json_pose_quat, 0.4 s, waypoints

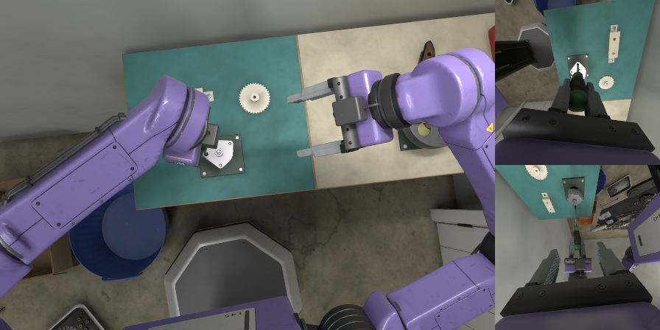R 418 -227 326, 6 73 -68, -100 0 -9, 70. L 439 -56 234, -1 0 -100, 93 -36 -1, 29. Camera 320 -127 930, 9 -1 -100, -19 -98 -1
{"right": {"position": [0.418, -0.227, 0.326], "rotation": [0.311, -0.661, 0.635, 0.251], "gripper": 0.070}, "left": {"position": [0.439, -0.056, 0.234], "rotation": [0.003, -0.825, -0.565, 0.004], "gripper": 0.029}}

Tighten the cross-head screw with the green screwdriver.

{"right": {"position": [0.419, -0.226, 0.326]}, "left": {"position": [0.439, -0.056, 0.231], "rotation": [0.002, -0.568, -0.823, 0.006], "gripper": 0.019}}
